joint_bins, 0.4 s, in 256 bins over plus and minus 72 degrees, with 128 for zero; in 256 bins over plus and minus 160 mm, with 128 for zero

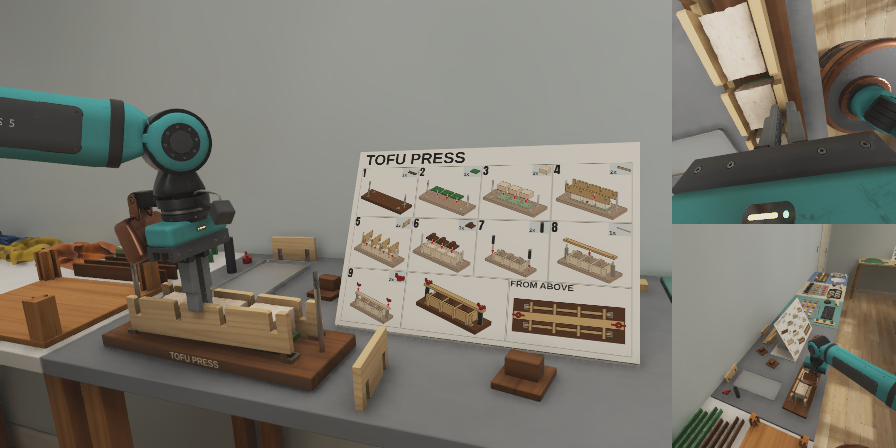R joints 22 -11 113 -1 77 -124, 508 -186 940, 1 -2 -100, -98 -21 0, 9. Base. Camera 126 -773 1185, 75 63 -22, 63 -77 -7

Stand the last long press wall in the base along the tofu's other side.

129 129 128 130 128 127 2 128 128 128
